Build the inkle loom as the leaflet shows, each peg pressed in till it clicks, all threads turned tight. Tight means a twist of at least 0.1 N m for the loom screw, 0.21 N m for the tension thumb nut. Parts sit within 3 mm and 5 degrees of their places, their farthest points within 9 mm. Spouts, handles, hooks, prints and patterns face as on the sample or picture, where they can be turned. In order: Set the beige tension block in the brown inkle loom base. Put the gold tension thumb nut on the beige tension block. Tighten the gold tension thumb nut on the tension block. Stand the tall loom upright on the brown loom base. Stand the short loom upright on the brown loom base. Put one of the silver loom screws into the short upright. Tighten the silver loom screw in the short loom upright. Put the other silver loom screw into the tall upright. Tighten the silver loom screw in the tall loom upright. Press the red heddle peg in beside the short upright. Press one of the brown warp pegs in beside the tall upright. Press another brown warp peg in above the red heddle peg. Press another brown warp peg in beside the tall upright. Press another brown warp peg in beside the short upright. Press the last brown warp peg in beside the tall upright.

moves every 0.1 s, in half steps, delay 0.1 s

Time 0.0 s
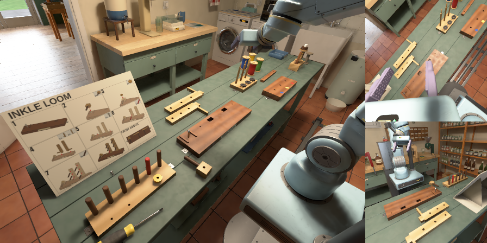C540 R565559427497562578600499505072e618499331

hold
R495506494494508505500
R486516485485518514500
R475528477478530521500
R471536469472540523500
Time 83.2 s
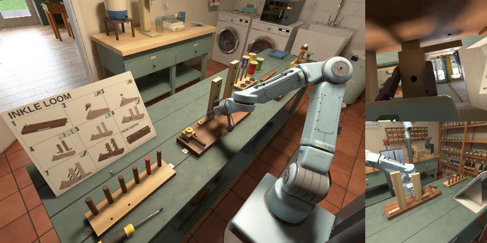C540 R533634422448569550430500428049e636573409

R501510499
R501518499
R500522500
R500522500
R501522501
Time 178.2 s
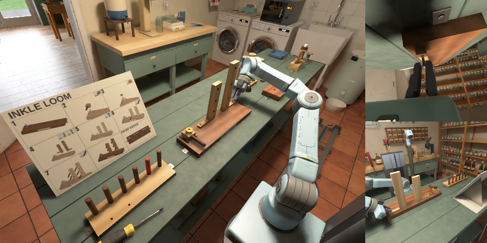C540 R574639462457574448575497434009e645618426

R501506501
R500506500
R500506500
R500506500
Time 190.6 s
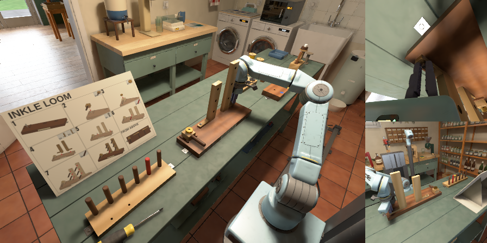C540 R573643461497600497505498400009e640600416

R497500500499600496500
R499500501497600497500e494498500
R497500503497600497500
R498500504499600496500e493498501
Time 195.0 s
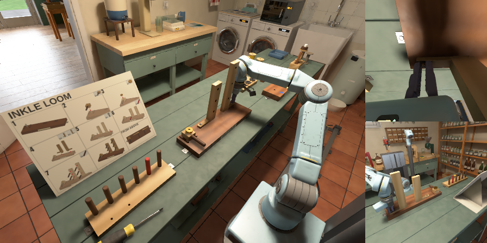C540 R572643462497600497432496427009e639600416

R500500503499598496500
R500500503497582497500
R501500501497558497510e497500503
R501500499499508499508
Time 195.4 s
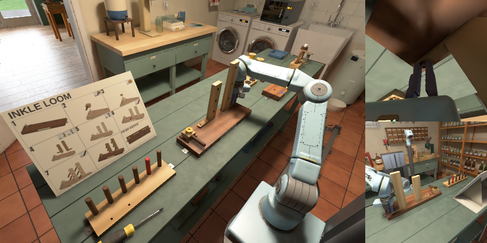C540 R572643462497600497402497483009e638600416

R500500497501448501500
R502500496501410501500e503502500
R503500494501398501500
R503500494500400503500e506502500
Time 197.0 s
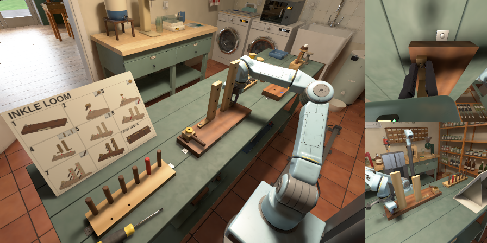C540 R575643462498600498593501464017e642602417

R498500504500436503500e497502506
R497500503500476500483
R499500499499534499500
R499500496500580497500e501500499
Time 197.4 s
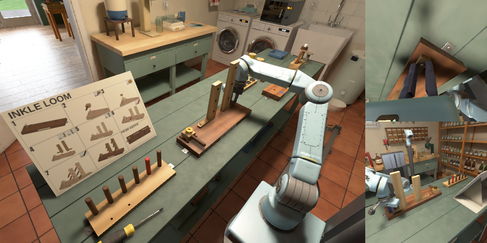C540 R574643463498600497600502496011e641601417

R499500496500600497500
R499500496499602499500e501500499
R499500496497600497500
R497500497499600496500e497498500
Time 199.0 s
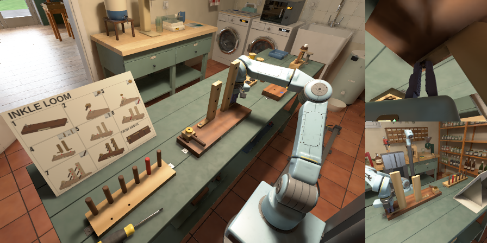C540 R572644462498600498402497479009e639600416

R501500501500520500500
hold
hold
R501500499500458500510e500504503
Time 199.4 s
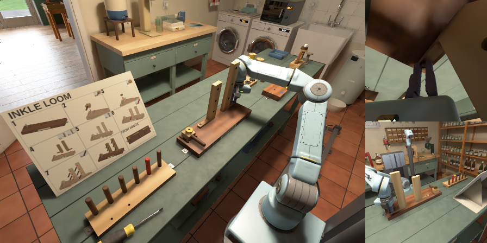C540 R572644462497600498400497493009e639600416

R502500496501418501507
R502500496500400503500e504504502
R503500494500398503500
R503500494503400503500e506502500
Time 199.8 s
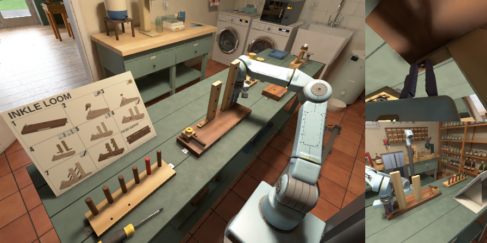C540 R572643462498600497420496440017e639600416

R503500494503400503500
R506500497500400503500e507504502
R506500497500402503500
R506502500501400504500e508504500
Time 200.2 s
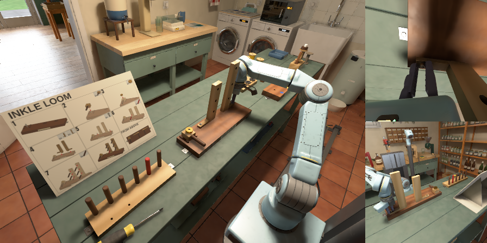C540 R573643461498600497482497402016e640601416

R506500500501400504500
R506500503500402503500e504506502
R503500503503404503500
R504500504503404503500e504504502
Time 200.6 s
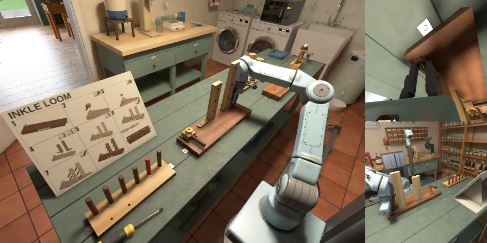C540 R574643461498600497553499415016e641601416

R504500504500406503500
R503502506500404503500e500504503
R501500504501406504500
R500500506500424503500
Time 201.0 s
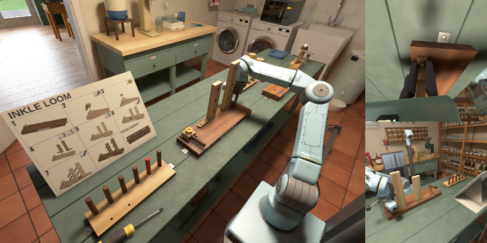C540 R575644462498600497596501471016e641602417

R498500504501448501483e497504506
R497500500500500500500
R500500497499558499500
R499500496499592496500e501500499
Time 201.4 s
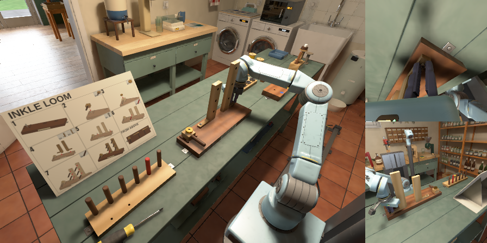C540 R574644462498600497600502490010e641602417

R499500496499600496500
R499500496500600497500
R499500496500600497500e500498497
R497500497499598496500
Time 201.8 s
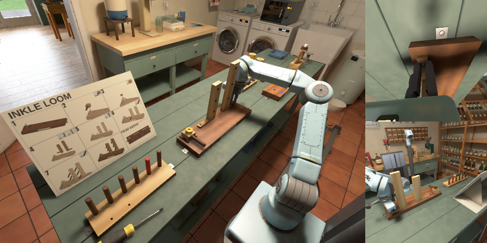C540 R574644462497600498567500426009e641602417

R499500499499598496500e496498501
R499500499499600496500
R497500500497600497500e496498501
R497500500496600496500
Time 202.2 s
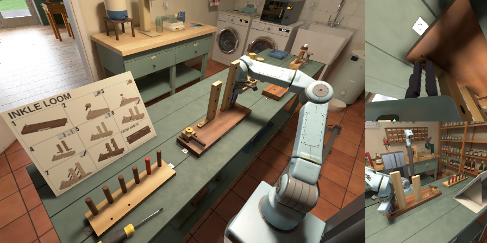C540 R573644461497600498499498400009e641601417

R497500500496598496500e493498501
R499500501497600497500
R499500501497598497500e494500500
R499500501496600496500
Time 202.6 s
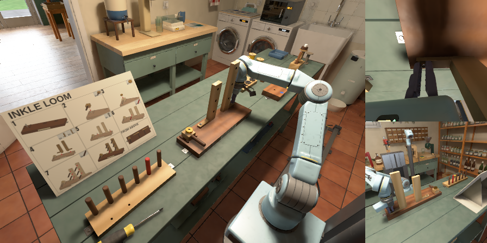C540 R572644462497600498432497427009e640601417

R500500503497598497500e494498500
R500500503497584497500
R501500501497560497510
R501500499499508499508e500502503
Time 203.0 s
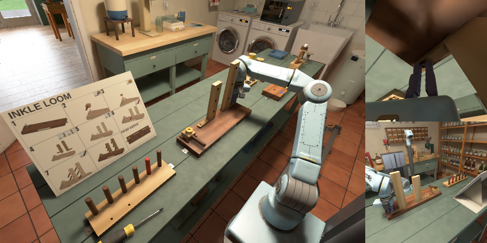C540 R572644462498600498401497483009e638600416

R502500496500446503500e504506504
R502500496500410503500
R503500494501402501500e504502502
R503500494501398501500
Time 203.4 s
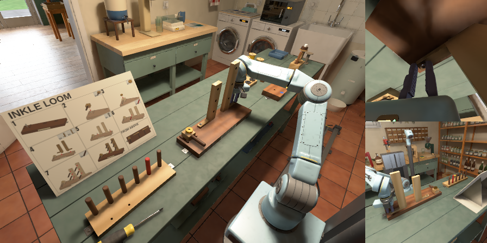C540 R572643462498600497416497446017e639600417

R504500496500400503500
R503500497501400504500e506504500
R504500499501402504500
R507500499501400504500e507506502
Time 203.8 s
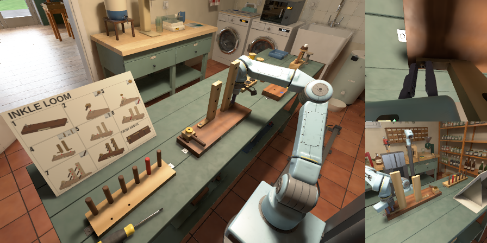C540 R573643461498600497474497403017e640601416

R506500500501400504500
R506502503500400503500e506504503
R504500502501402501500
R504500504503404503500e504504502
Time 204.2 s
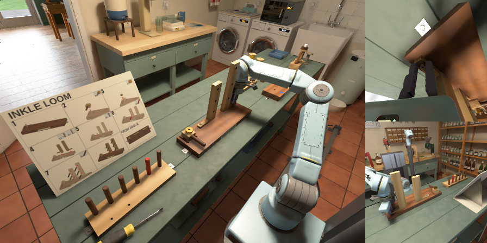C540 R574643461498600497547498412017e641601417

R504500504501404504500
R503502506500404503500e501506501
R501500504500404503500
R500500506500414503500
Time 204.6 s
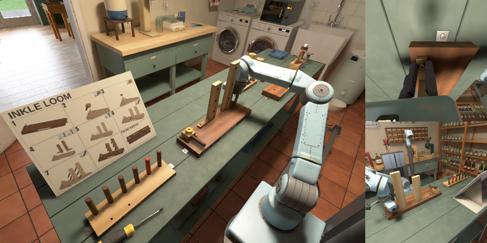C540 R575644462498600497593501464017e641602417

R498500504500436503500e501504504
R499500501501476501483
R499500499500536500500
R499500496500580497500e499500499
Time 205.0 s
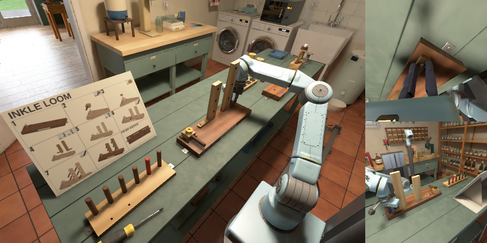C540 R574644462498600497600502495015e641602417

R499500496499596496500
R499500496497600497500e500498500
R497500497500600497500
R497500497499600496500e499498499
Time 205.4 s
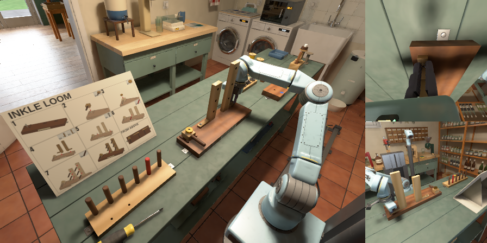C540 R574643462497600497572500431009e641601417

R497500497499598496500
R499500499499598496500e497500500
R497500500499598496500
R497500500497598497500e496498501
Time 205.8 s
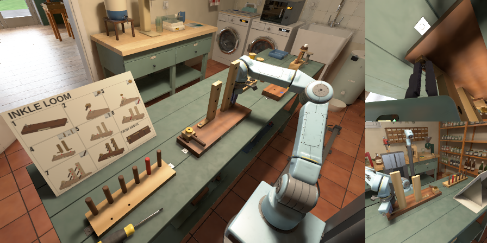C540 R573643461497600498506498400009e640601417

R497500500499598496500
R499500501499598496500e494498500
R499500501497598497500
R499500501497600497500e496500501
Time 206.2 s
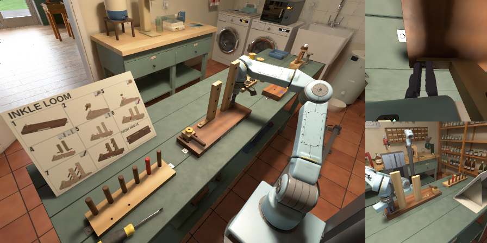C540 R572643461497600498438497422009e640601417

R500500503496600496500
R500500503497594497500e494498500
R501500501497570497500
R501500501499544499500
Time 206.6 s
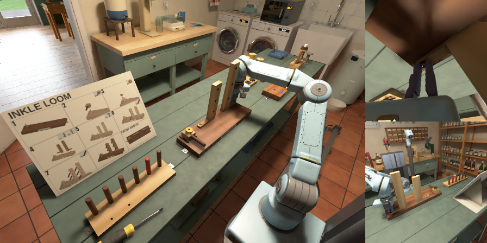C540 R572643462497600498402497480009e639600417

R501500499499520499500
R501500499
hold
hold
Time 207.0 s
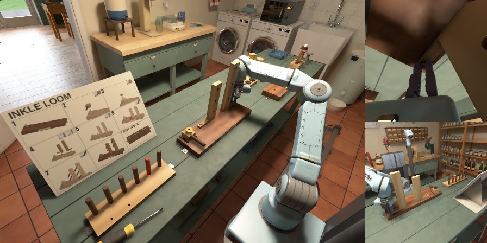C540 R572644462497600498400497493009e638600416

R500500497500458500510e503504503
R502500496500416503507
R502500493500400503500e504502502
R503500494501400501500
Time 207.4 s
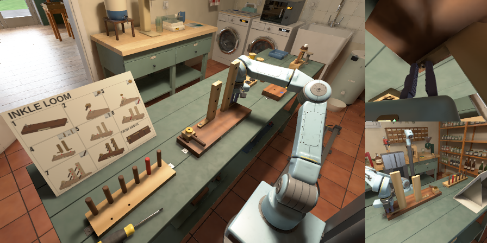C540 R572643461498600497415496447016e639601417

R502500496503402503500e506502500
R504500496501400504500
R506500497500402503500e506504500
R504500499501402501500
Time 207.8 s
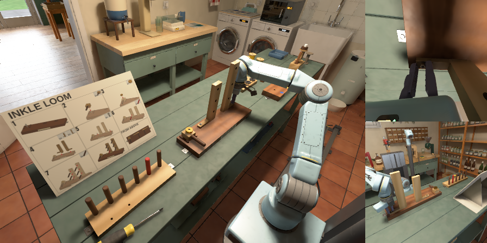C540 R573643461498600497473497404016e640601417

R506500500501400504500e506504500
R506500500501400504500
R506502503501402504500e507504502
R504500502501404501500
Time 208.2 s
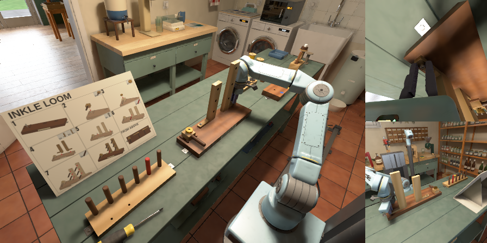C540 R574643461498600497545499411016e641601416

R507500504501402501500e503504503
R501500504501404504500e504508504
R503502506501406504500
R501500504500406503500e499502501
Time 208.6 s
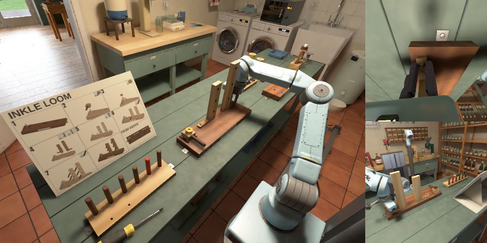C540 R575644462498600498593501463016e642602417

R498500504500424503500
R497500506500448503483
R499500501500500500500
R497500497500558497500e499502501
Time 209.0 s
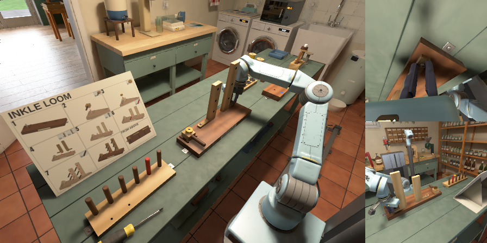C540 R574643462497600497600502496010e641602417

R499500496499590496500
R499500496497598497500e501500499
R499500496500600497500
R499500496500600497500e500498500
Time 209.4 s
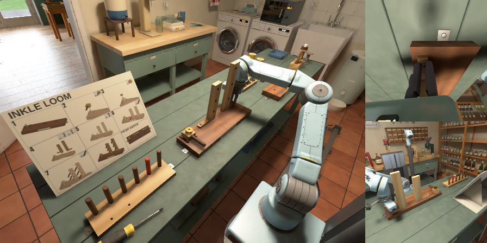C540 R574643462497600497574500432009e641602417

R497500497499600496500
R497500497497598497500e496498501
R496500498499600496500
R496500498499600496500e494500503
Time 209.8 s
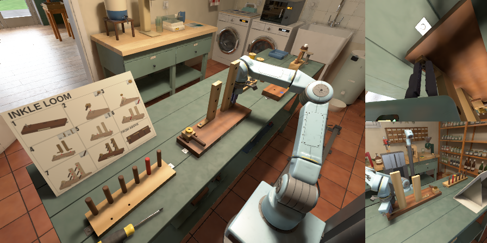C540 R573643461497600498509498400009e641601417

R497500500497598497500
R496500501497598497500
R497500503497598497500e493498501
R497500503497600497500
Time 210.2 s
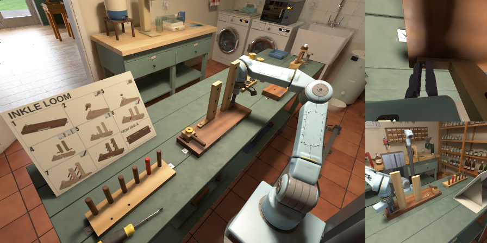C540 R572643461498600498440497420009e640601417

R498500504497600497500e494502503
R498500504497598497500
R500500503497584497500
R500500503497558497510e497500503
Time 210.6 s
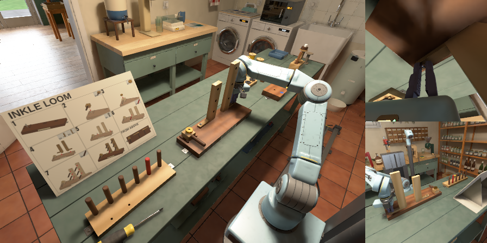C540 R572643462497600498402497478009e639600416

R500500500499508499507
R500500497501448501500
R502500496500410503500e504502499
R503500494500398503500
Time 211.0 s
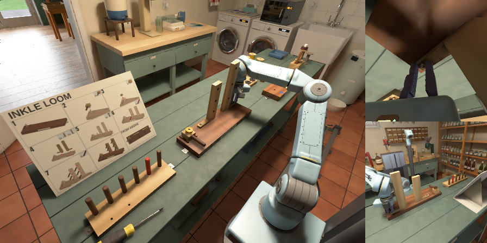C540 R572643462498600497411497455016e639600417

R503500494500400503500e506504500
R503500494503402503500
R504500499503400503500e508504500
R506500497501400504500
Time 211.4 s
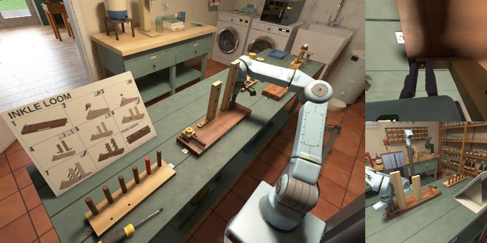C540 R572643461498600498466497406016e640601417

R507502499500400503500e506504500
R506500500501402501500
R504500502501402504500e504504502
R506500503501400504500
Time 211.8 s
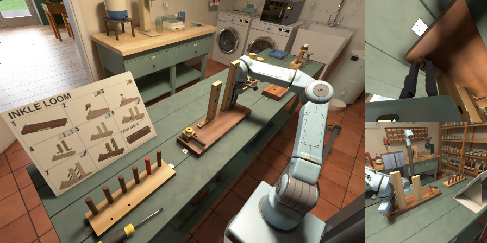C540 R574643461498600497538498408016e641601416

R504502504501402504500e504504502
R503500503500404503500
R503500506500406503500e501504504
R500500506503406503500
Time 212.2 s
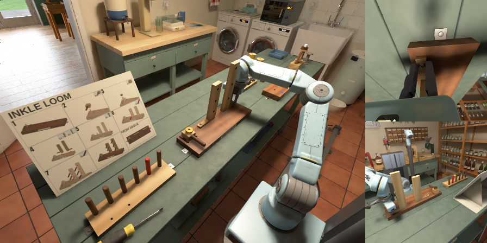C540 R574643462498600497590501456016e641602417

R500502506501414504500e500504503
R500500503501436501500
R499500501500476500483
R497500500499534499500e500504503
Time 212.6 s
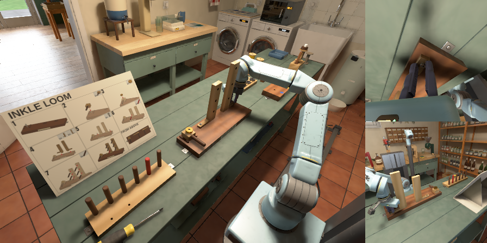C540 R574644462498600498600502499016e641602417

R499500499499580499500
R499500496500596497500e501500499
R497500494499600496500
R497500497497600497500e500500500
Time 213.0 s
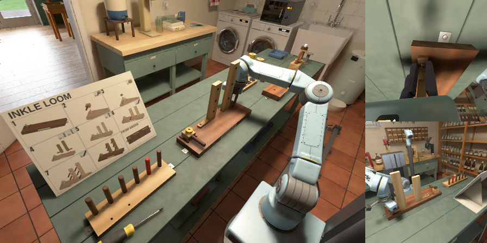C540 R574644462498600497578500438010e641602417

R497500497500598497500
R497500497500600497500e500500500
R496500498499600496500
R497500500497598497500e496498501
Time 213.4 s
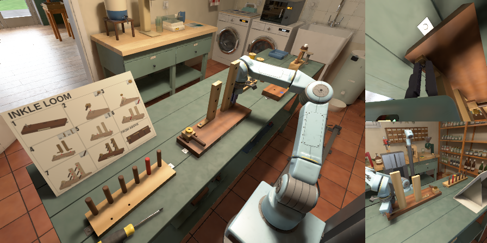C540 R573643461497600498516498401009e641601417

R497500500497600497500
R497500500497600497500e494500503
R497500500496600496500
R499500501496600496500e493500501
